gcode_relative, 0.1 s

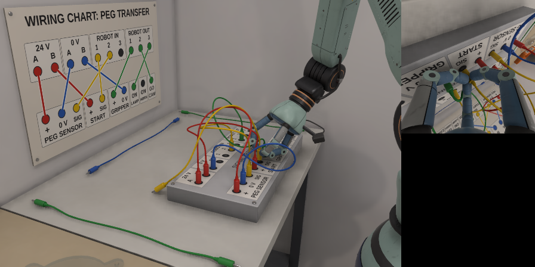R 295 -220 62, 51 41 -76, 53 55 65, 6, tips 0 -7 129, 12 5 133, -12 4 133. Base. Camera 139 612 436, 33 -87 -36, -94 -35 -1

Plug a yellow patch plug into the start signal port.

G91 G1 X0.0 Y0.0 Z0.0 A-0.7 B0.2 C0.5 S0.0
M100 (thumb) 0.0 -0.2 1.6
